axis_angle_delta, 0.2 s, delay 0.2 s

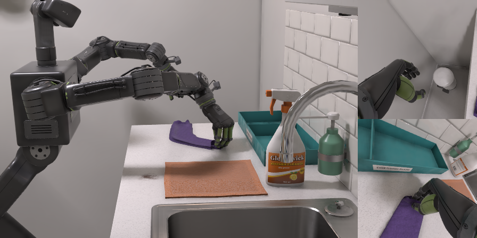R 602 -47 928, -5 11 -99, 76 -64 -11, 3, tips 15 35 125, 22 52 126, 4 54 126, -12 50 122, -28 51 110. L 472 397 1003, 0 0 -100, -70 -72 0, 44, tips 15 -18 124, 21 -76 125, 4 -77 125, -12 -77 121, -28 -79 109. Base. Camera 369 -1656 1438, 5 97 -25, 100 -6 -2

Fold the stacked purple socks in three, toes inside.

right position: -0.2 0.2 -0.1; rotation: -0.03 0.70 0.72 0.1; gripper: 0.0; thumb: 0.1 1.3 -0.3; index: -0.1 -0.7 -0.2; middle: 0.0 -0.6 0.0; ring: 0.0 -0.2 0.0; little: 0.0 -0.1 0.0
left position: 0.0 0.0 0.0; gripper: 4.4; thumb: 0.0 0.1 0.1; index: 0.0 0.0 0.0; middle: 0.0 0.0 0.1; little: 0.0 0.0 0.0
base: 0.0 0.0 0.0
